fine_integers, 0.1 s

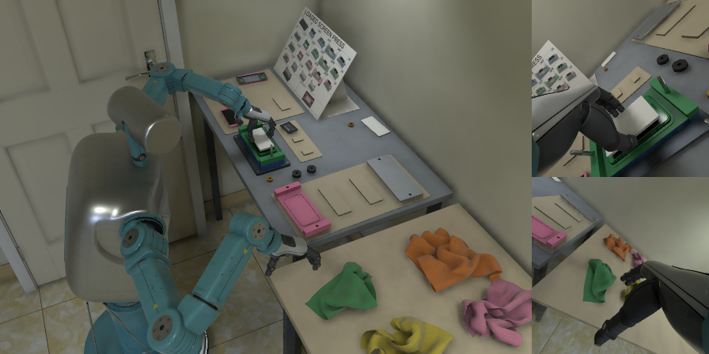R 474 -370 194, 0 0 -100, 100 0 0, 96, tips 15 -12 123, 21 106 124, 4 106 125. L 547 318 70, -2 -2 -100, -98 -18 2, 49, tips 15 -15 124, 21 -79 126, 4 -80 125. Base. Camera 235 -1215 1318, 15 72 -68, 97 -23 -2
47395,-37039,19389,-22202,-22224,1,9600,1504,-1202,12308,2122,10563,12425,405,10632,12533,54693,31835,7020,23937,-19987,-67,4935,1527,-1519,12446,2118,-7941,12561,387,-7968,12494,0,0,0

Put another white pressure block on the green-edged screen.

47396,-37035,19401,-22206,-22224,0,9600,1500,-1198,12309,2123,10560,12426,403,10630,12534,54574,31904,6420,23911,-19974,-29,3455,1597,-2594,12335,2085,-7320,12437,392,-7643,12412,-1,1,0
